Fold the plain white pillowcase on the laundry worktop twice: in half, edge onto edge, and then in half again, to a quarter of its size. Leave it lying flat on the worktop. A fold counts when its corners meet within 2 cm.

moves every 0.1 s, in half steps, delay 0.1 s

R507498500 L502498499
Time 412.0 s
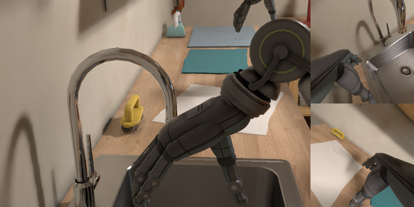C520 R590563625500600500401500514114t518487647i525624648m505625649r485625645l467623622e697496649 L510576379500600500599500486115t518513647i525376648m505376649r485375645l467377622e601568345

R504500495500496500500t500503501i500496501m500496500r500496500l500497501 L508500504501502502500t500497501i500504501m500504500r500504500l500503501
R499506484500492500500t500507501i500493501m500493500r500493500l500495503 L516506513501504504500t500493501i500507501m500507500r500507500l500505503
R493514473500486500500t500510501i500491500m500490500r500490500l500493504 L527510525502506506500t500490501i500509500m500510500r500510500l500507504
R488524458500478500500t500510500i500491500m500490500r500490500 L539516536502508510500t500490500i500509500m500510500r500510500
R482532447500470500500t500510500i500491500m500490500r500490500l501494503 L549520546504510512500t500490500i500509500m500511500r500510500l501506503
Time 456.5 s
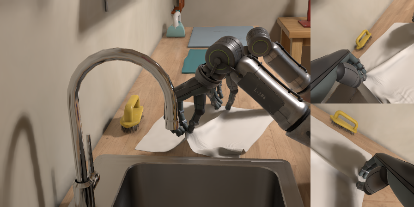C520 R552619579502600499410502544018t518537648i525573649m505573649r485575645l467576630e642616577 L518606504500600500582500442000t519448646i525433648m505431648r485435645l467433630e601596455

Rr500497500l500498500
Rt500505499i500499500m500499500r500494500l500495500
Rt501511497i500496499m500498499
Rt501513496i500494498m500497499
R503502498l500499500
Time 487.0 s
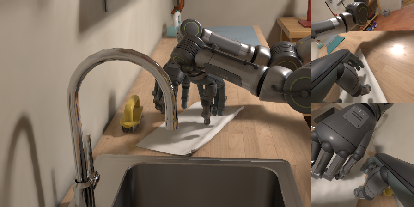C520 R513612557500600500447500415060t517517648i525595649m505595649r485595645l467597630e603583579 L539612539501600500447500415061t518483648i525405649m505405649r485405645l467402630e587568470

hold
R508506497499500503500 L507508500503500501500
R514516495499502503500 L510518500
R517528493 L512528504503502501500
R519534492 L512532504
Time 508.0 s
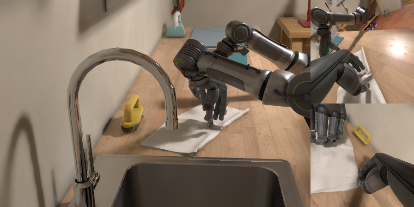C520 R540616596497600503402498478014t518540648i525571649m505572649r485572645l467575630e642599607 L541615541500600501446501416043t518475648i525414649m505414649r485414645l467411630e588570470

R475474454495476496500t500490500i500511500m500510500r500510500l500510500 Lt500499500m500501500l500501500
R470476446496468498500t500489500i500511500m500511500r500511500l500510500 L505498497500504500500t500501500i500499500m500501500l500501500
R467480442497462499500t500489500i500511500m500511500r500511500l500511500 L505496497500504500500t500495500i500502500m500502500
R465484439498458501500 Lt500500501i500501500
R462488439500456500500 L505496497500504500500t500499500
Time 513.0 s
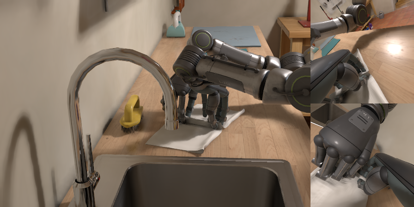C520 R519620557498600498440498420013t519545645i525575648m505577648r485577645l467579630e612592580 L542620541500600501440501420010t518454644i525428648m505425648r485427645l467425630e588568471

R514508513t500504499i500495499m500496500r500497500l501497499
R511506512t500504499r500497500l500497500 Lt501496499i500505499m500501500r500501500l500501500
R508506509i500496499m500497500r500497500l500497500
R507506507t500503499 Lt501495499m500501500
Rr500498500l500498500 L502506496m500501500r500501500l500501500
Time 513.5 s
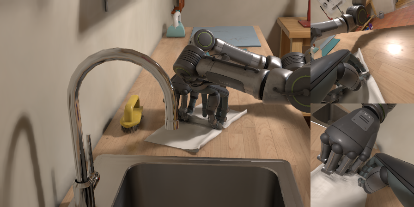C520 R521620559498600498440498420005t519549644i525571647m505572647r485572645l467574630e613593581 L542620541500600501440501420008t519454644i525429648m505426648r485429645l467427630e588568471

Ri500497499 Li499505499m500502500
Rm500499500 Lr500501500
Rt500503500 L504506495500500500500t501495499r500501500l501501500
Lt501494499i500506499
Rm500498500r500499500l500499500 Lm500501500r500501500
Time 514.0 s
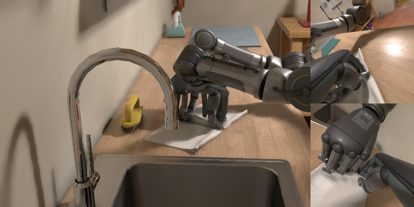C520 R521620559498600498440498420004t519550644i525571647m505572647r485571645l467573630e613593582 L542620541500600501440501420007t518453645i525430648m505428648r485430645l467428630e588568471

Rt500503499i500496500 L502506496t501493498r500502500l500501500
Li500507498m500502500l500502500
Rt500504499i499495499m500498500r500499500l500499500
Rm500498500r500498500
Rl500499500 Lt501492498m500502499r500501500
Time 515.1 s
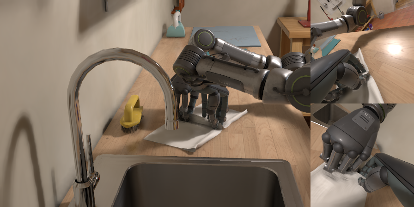C520 R521619559499600498440498420002t519550645i525570648m505570648r485568645l467570630e613593582 L542619541501600501440501420007t518454646i525430649m505429648r485433645l467431630e588568471

R503456501t500501500 L504456495m500501500
R503438498i500497500r500499500 L504440495m500502500l500501500
R502434496m500499500l500499500 L507436495
R502440496 L505442497t501494498i500506498r500501499l500501500
R502458499i500497499m500498500r500499500l500499500 L505458497
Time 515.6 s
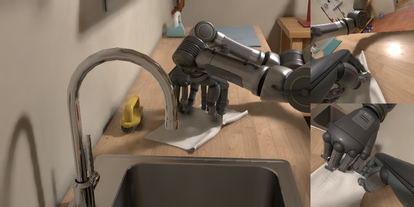C520 R521612560499600499440498420002t519550645i525568648m505569648r485567645l467569630e612590583 L541612541500600501440501420005t518454646i525431649m505431648r485434645l467432630e587568471

R502476499t500503500 Lr500501500
Rl500499500
Rt500503499i500497499m500498499r500499500
Rt500504499i500496499r500498500l500498500
hold
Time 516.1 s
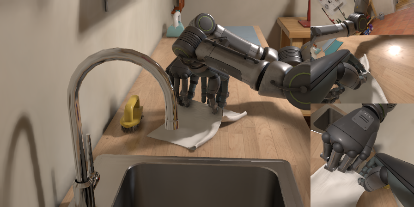C520 R521607560499600499440498420001t519550646i525568648m505568648r485566645l467568630e610588584 L542607541500600501440501420005t518453646i525432649m505431648r485435645l467433630e587566471

Rm500498500
hold
R500488500498498501500i500495499 L503488501503498498500
R499472503495494503500m500498499r500499500 L502474503507494495500
R497448507492488506500t500505498m500497499l501499500 L502450510514488493500
R495426511487482509500i499495498 L501428516519482489500
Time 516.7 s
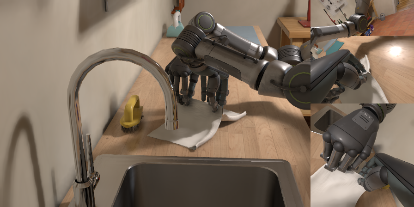C520 R521605560498600497441497419000t519549646i525568649m505567648r485563645l467566630e610587585 L542605541502600503441503419005t518453646i525432649m505431648r485435645l467433630e587566471

R492408513482476510500 L502408523526476485500
R490392517479470512500 L499394527531472481500
R487384516479470512500 L501384533531470481500
R485378517481474511500 L502380535529474485500
R487382516484480509500 L503382537524478488500
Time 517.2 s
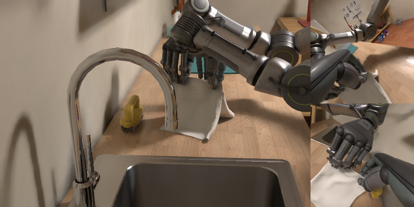C520 R518587562493599485456483412000t519549646i524568649m505567649r485563645l468565630e605576592 L541587548510597520456523413005t518453646i525432649m505431648r485435645l467433630e585566468

R489390515487484506500 L504392534519484492500
R492410513491488504500 L504410527515488494500
R494430509492490503500 L504432519511490495500
R496454505 L504454512508494497500
hold
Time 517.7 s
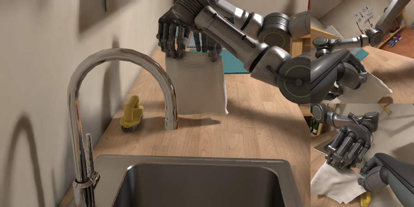C520 R516569565491597476466475409000t519549646i524568649m505567649r485563645l468565630e600562596 L542569554512594532467534412005t518453646i525432649m505431648r485435645l467433630e582562468

hold
hold
hold
hold
hold
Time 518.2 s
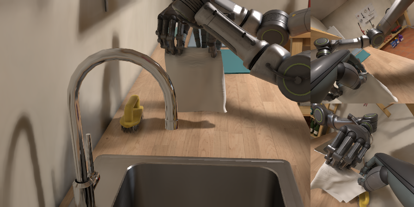C520 R516567566491597476467474409000t519549646i524568649m505567649r485563645l468565630e599559597 L542567555512593533468536412005t518453646i525432649m505431648r485435645l467433630e582561468

hold
hold
hold
hold
hold
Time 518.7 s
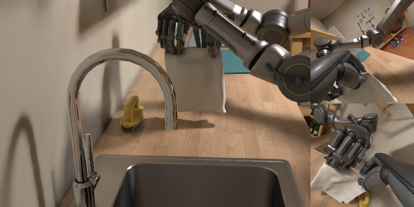C520 R516567566491597476467474409000t519549646i524568649m505567649r485563645l468565630e599559597 L542567555512593534468536412005t518453646i525432649m505431648r485435645l467433630e582561468

hold
hold
hold
hold
hold
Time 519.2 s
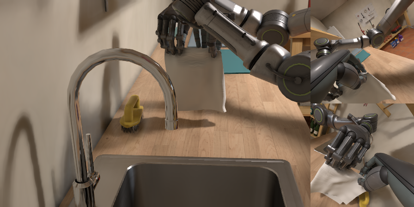C520 R516567566491597476467474409000t519549646i524568649m505567649r485563645l468565630e599560597 L542567555512593533468536412005t518453646i525432649m505431648r485435645l467433630e582561468

hold
hold
hold
hold
hold
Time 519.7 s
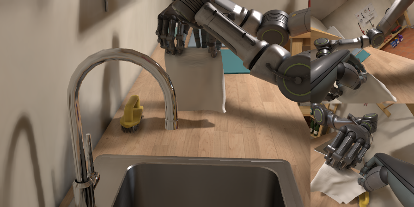C520 R516567565491597476467474409000t519549646i524568649m505567649r485563645l468565630e599560597 L542567555512593533468536412005t518453646i525432649m505431648r485435645l467433630e582561468

hold
hold
hold
hold
hold
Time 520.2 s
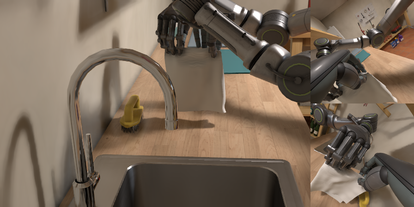C520 R516567565491597476467474409000t519549646i524568649m505567649r485563645l468565630e599560597 L542567555512593533468536412005t518453646i525432649m505431648r485435645l467433630e582561468

hold
hold
hold
R507494495499500496500 L505490494499500496500
R510492493496500491500 L510482493498500490500
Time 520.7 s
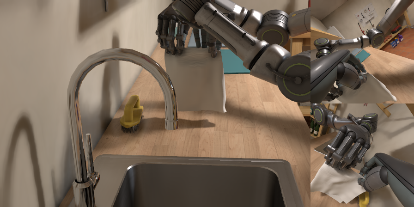C520 R516567565491597476467474409000t519549646i524568649m505567649r485563645l468565630e599560597 L542567555512593533468536412005t518453646i525432649m505431648r485435645l467433630e582561468

R515492490494500480500 L515474490494500480500
R520496486491500472500 L518470487491500472500
R526502482488500465500 L523468484488500465500
R534510479486500459500 L528466481486500459500
R539512475484500455500 L530468479484500455500
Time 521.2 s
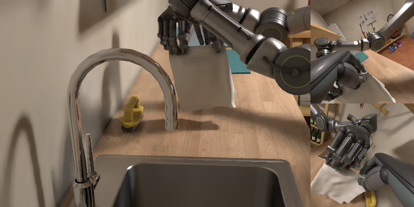C520 R519567563506595470463475411000t519549646i524568649m505567649r485563645l468565630e597557595 L545562553527592529473536410005t518453646i525432649m505431648r485435645l467433630e580557468

R543514475484500455500 L531470478484500455500
R542514476485500457500 L530474479485500457500
R541514479485500461500 L528478481485500461500
R535510481488500469500 L523482484488500469500
R529508485491500477500 L518486487491500477500
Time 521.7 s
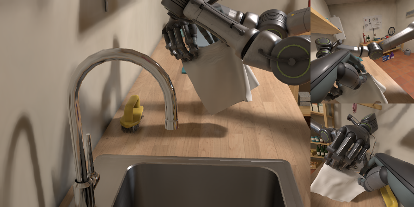C520 R528569559532586461456477413000t519549646i524568649m505567649r485563645l468565630e596559593 L551557550552583519483532407005t518453646i525432649m505431648r485435645l467433630e578551468

R519504489 L513490491495500486500
L508494494497500492500
hold
hold
hold
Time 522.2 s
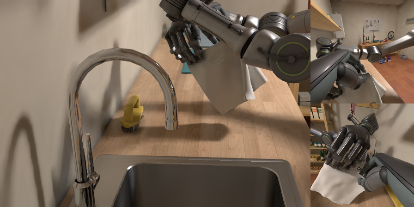C520 R531570557539582458454478414000t519549646i524568649m505567649r485563645l468565630e597561592 L553556549559579517486530406005t518453646i525432649m505431648r485435645l467433630e577550468

hold
hold
hold
R504496495
hold
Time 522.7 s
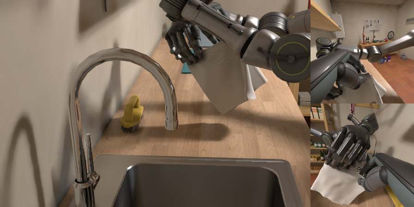C520 R531570557539582458454478414000t519549646i524568649m505567649r485563645l468565630e597561592 L553556549559579517486530406005t518453646i525432649m505431648r485435645l467433630e577550468

hold
hold
R503498498
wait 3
Rt500503499i500496499m500499500r500501500l499501500
Rt499495501i500503500m500505500r500508500l499508501
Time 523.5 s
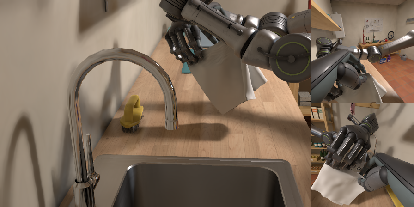C520 R531570557539582458454478414000t519549646i524568649m505567649r485563645l468565630e597561592 L553556549559579517486530406005t518453646i525432649m505431648r485435645l467433630e577550468

Rt499486501i501509500m500511500r500513500l498514501
Rt499483502i501512501m500512501r500509499l501511500
Rm500508501r500510500l501508499
Ri500504500l501505499
hold
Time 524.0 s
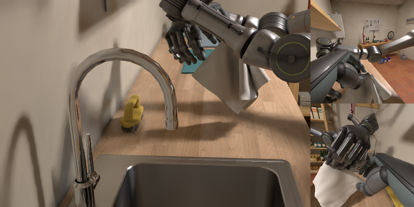C520 R531570557539582458454478414029t518533648i525579650m504579649r485578645l467580630e597561592 L553556549559579517486530406005t518453646i525432649m505431648r485435645l467433630e577550468

hold
hold
hold
hold
R505498497
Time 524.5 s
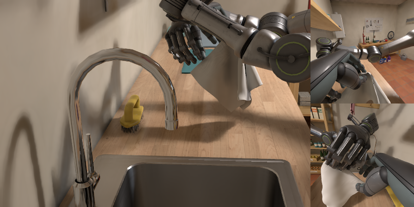C520 R531570557539582458454478414030t518532648i525580649m504580649r485580645l467582630e597561592 L553556549559579517486530406005t518453646i525432649m505431648r485435645l467433630e577550468

R505500497
R505502494
R505502494
R507504493
R507504493
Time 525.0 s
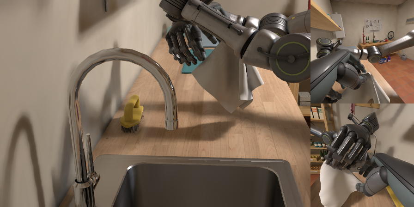C520 R531571557539582458454478414030t518532648i525580649m504580649r485580645l467582630e597561592 L553556549559579517486530406005t518453646i525432649m505431648r485435645l467433630e577550468

hold
R505502494
hold
hold
R503498498
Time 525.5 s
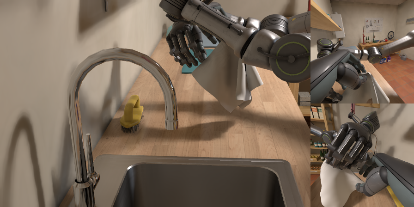C520 R532572556539582458454478414030t518532648i525580649m504580649r485580645l467582630e598563592 L553556549559579517486530406005t518453646i525432649m505431648r485435645l467433630e577550468

hold
hold
hold
hold
hold
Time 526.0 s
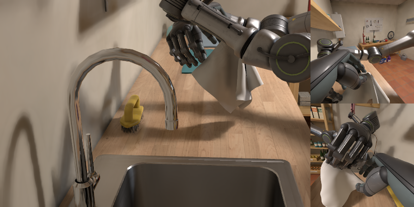C520 R532572556539582458454478414030t518532648i525580649m504580649r485580645l467582630e598563592 L553556549559579517486530406005t518453646i525432649m505431648r485435645l467433630e577550468

hold
hold
hold
hold
hold
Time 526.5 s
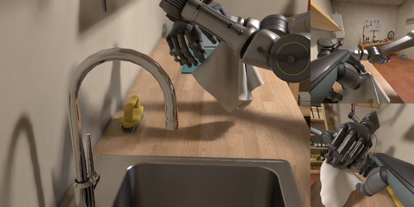C520 R532572556539582458454478414030t518532648i525580649m504580649r485580645l467582630e598563592 L553556549559579517486530406005t518453646i525432649m505431648r485435645l467433630e577550468

hold
hold
hold
R505500497497502495500
R508506494493504490500
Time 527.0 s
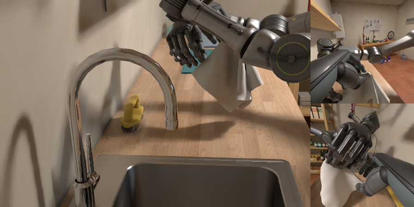C520 R532572556539582458454478414030t518532648i525580649m504580649r485580645l467582630e598563592 L553556549559579517486530406005t518453646i525432649m505431648r485435645l467433630e577550468

R510512493489504484500
R512516492485506479500
R513516491482506478500
R513518491482508478500
R513514491484508480500
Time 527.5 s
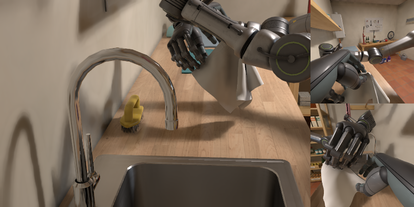C520 R533574555546573450449476418030t518532648i525580649m504580649r485580645l467582630e598565592 L553556549559579517486530406005t518453646i525432649m505431648r485435645l467433630e577550468

R512512492487506485500
R508506494492504488500
hold
hold
hold
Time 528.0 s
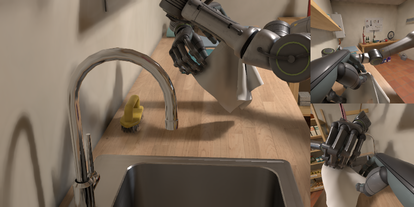C520 R535576554551565443444475421030t518532648i525580649m504580649r485580645l467582630e600568592 L553556549559579517486530406005t518453646i525432649m505431648r485435645l467433630e577550468

Rt500504500i500499500m500497500r500498500l500499500
Rt500507499i500496500m500494499r500494500l500495500
Ri500496500
Rt500505500i500496500m500495500r500494500l500495500
Ri500496500m500496500r500494500l500495500
Rt500503500i500496500m500495500r500494500l500495500
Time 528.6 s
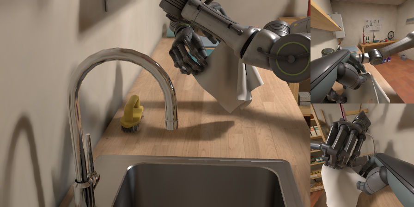C520 R535576554551565443444475421018t518538648i525576649m505573649r485574645l467577630e600568592 L553556549559579517486530406005t518453646i525432649m505431648r485435645l467433630e577550468

Rt500504500i500495500m500495500r500494500l500495500
Rt500504500i500495500m500495500r500494500l500495500
Rt500504500i500495500m500495500r500494500l500495500
Rt500504500i500495500m500495500r500494500l500495500
Rt500504500i500495500m500495500r500494499l500495500
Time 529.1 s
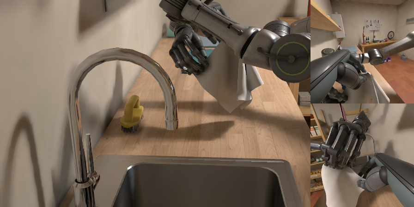C520 R535576554551565443444475421005t518544648i525568649m505566649r485564645l467569630e600568592 L553556549559579517486530406005t518453646i525432649m505431648r485435645l467433630e577550468

Rt500505500i500495500m500495500r500495499l500495500
Rt500505500i500494500m500494500l501495500
Rt500507499i500493499l501496500
Rt500506498i499496498m501497498
Rt500512497i499493498m501495498
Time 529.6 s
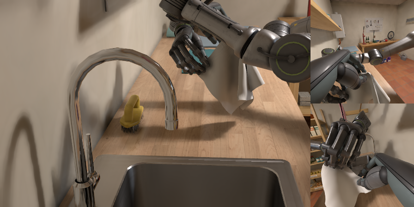C520 R535576554551565443444475421000t518544650i526563650m504561651r485557644l467561630e600568592 L553556549559579517486530406005t518453646i525432649m505431648r485435645l467433630e577550468

Rt500516495i499492497m501494497
Rt501518495i499490497
hold
R500494500502500506500m500493497 L502498496502500503500
R494492502504500509500 L501498497503500508500
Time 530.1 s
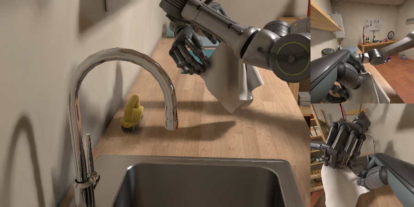C520 R535576554551565443444475421000t518545650i525562650m505561651r485557644l468560630e600568592 L553556549559579517486530406004t518453646i525432649m505431648r485435645l467433630e577550468

R485486506510498518500 L496500501505500514500
R475480510513498525500i499491497 L492502503507500517500
R469476514517498532500 L490506507509500523500
R464472518519498538500 L487508506509500528500
R465470519521498541500 L487512509512500531500
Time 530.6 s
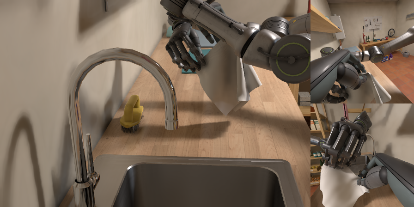C520 R531574556543573448447473419000t518545650i525562650m504560651r485557644l468560630e598564592 L551556550552583519483532407004t518453646i525432649m505431648r485435645l467433630e577550468

R465470519524498545500 L484516509513500533500
R466470518523498547500 L484518509513500533500
R468472517523498547500 L484522509513500533500
R473474517524498545500 L484522509511500534500
R476476514522498543500 L485524510512500531500
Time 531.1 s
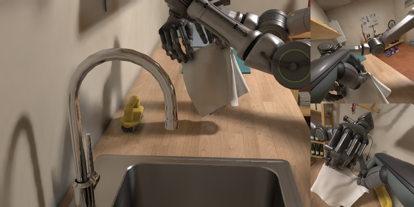C520 R522570561520589460457472414000t518545650i525562650m504560651r485557644l468560630e597558594 L547560552534590526476535409005t518453646i525432649m505431648r485435645l467433630e579554468

R482478513520498540500 L486522507511500529500
R485480510518498536500 L487520506509500528500
R490486507515498529500 L491516504508500522500
R494488502510498522500 L495512503506500515500
R497492499
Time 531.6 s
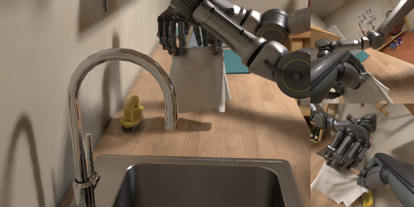C520 R517567565496596473465473410000t518545650i525562650m504560651r485557644l468560630e598559596 L542565555516593532469536412005t518453646i525432649m505431648r485435645l467433630e581559468

hold
R502496499
hold
hold
hold
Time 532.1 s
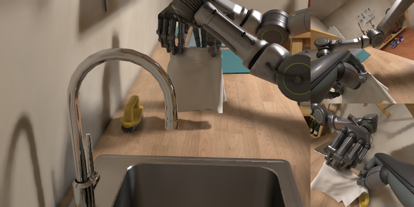C520 R516566565491597475467474409000t518545650i525562650m504560651r485557644l468560630e599559597 L542566555512593534468536412004t518453646i525432649m505431648r485435645l467433630e582560468

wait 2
R504496502 L504498502503500501500
R504496509 L506498508506498498500
R505496518500498500500 L507500517510498498500
R507498524500496500500 L507500524514496495500
R508498529 L508500529515496494500
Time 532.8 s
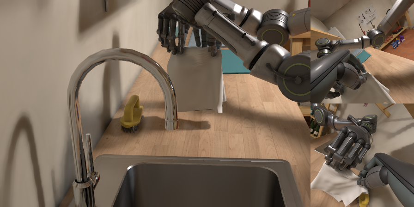C520 R516566567491597475467474409000t518545650i525562650m504560651r485557644l468560630e599559597 L542566557513592536469538413004t518453646i525432649m505431648r485435645l467433630e582561469

R508498529501496502500 L508500529515496494500
R507496524 L508498526514496495500
R506496520500496500500 L506498520510496498500
L506498513507498500500
L505498504
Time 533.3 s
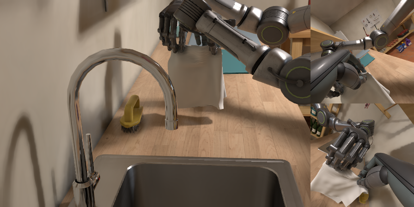C520 R517566572491596475470474408000t518545650i525562650m504560651r485557644l468560630e600557600 L543566563515588544472547416004t518453646i525432649m505431648r485435645l467433630e584563470

L504498499503500501500
hold
hold
hold
hold
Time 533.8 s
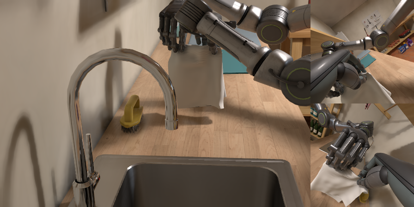C520 R517566573492596475470474408000t518545650i525562650m504560651r485557644l468560630e599556600 L543566564515587546473548417004t518453646i525432649m505431648r485435645l467433630e585564470

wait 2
R500502486 L500502486
R495508472 L495508472
R489516452 L489516452497500499500
R482522435 L483520434496500501500
R477524418 L477522418494500502500
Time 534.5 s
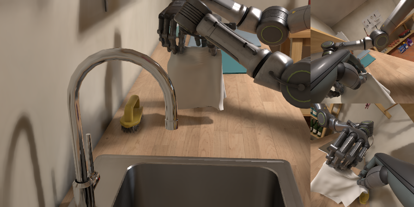C520 R516567571492596475470474408000t518545650i525562650m504560651r485557644l468560630e599557598 L542567561515588546472548417004t518453646i525432649m505431648r485435645l467433630e584565469

R474522406 L475520408492500503500
R472520400 L473522402491500501500
R473522397501500502500 L472522400490500502500
R472528400 L473528402490500502500
R472534400 L473536405488500504500
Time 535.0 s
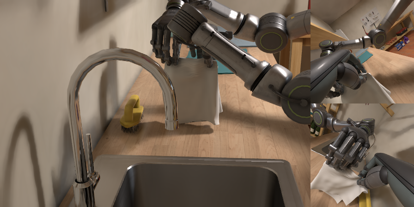C520 R511572554492597475470474408000t518545650i525562650m504560651r485557644l468560630e594561587 L537572544513590542472544415004t518453646i525432649m505431648r485435645l467433630e582570459

R473542405 L473542409486502505500
R475550408 L475550411486502505500
R477558414 L475558415485500506500
R477564418 L479564420483500504500
R480570422 L480572426483500504500
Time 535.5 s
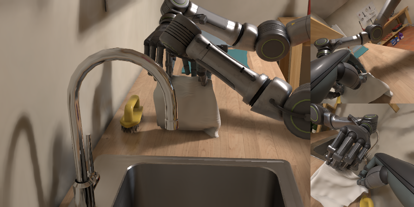C520 R505581536492597475470474408000t518545650i525562650m504560651r485557644l468560630e591565574 L531581527511593534471536411004t518453646i525432649m505431648r485435645l467433630e580574449

R482576428 L481576430485500503500
R483582434 L483582437486500505500
R485586440 L483586441486500505500
R486588444 L485588447486500505500
R488590448 L489590452488500504500
